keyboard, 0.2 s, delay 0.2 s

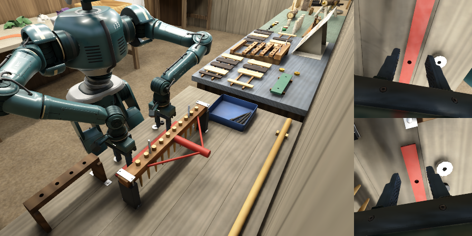R -204 648 572, 1 100 0, -82 1 57, 46. L -65 647 770, 1 100 0, -82 1 57, 46. Base. Camera 702, 0 61 79, 100 1 0

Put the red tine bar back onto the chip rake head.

R> f18 L> f17
